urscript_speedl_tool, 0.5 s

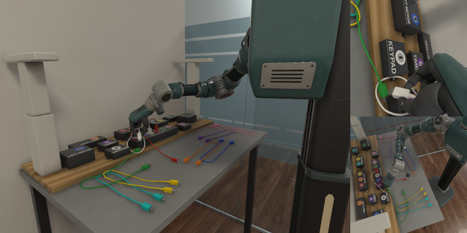R -161 290 899, -4 93 36, -99 1 -14, 4, tips 16 34 124, 16 62 125, 7 45 64, -10 43 57, -21 41 52. Base. Camera 402, 0 23 97, 100 1 0

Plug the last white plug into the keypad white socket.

speedl(in_tool([0.000, 0.081, -0.025, 0.29, -0.40, 0.56]), a=5)
rq_move(255)
set_thumb([0.000, 0.009, -0.002])
set_index([0.001, -0.009, -0.003])
set_middle([0.000, 0.000, 0.000])
set_ring([0.000, 0.000, 0.000])
set_little([-0.001, 0.002, -0.002])
set_base([0.000, 0.000, 0.000])
